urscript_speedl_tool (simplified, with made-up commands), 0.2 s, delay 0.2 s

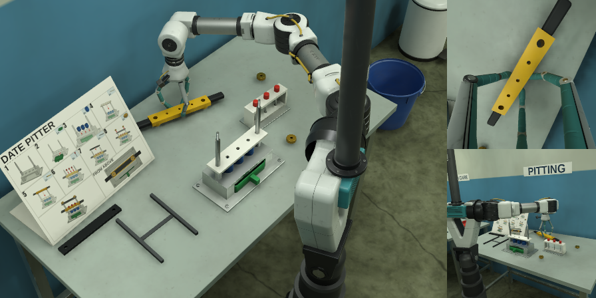R -152 1475 1545, 0 100 0, -48 0 88, 41, tips 0 -32 199, 20 14 198, -20 13 198. Base. Camera 1503, 0 74 68, 100 0 0

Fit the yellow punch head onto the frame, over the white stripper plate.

speedl(in_tool([-0.009, -0.060, -0.212, 0.00, 0.00, 0.00]), a=5)
rq_move(217)
set_thumb([0.000, 0.000, 0.000])
set_index([0.006, -0.003, 0.000])
set_middle([-0.006, -0.003, 0.001])
set_base([0.000, 0.000, 0.00])
